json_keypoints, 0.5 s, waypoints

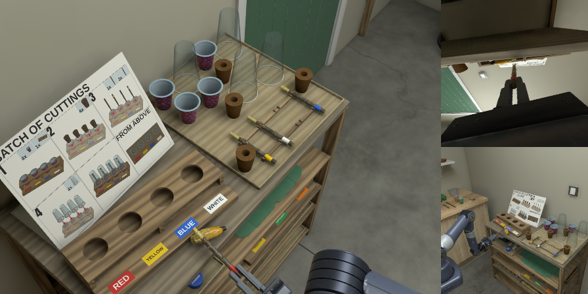R 594 169 21, 98 5 21, -1 99 -17, 12. Base. Camera 273 550 1139, 43 -43 -79, -70 -71 1
{"arm": {"points": [477.2, 163.7, -4.4, 594.5, 153.5, 23.8, 594.2, 184.7, 18.5]}, "base": [0.0, 0.0, 0.000]}

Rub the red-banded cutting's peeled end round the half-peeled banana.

{"arm": {"points": [475.6, 163.7, -0.1, 592.4, 159.5, 29.2, 592.7, 178.8, 23.9]}, "base": [-0.1, 0.0, 0.000]}
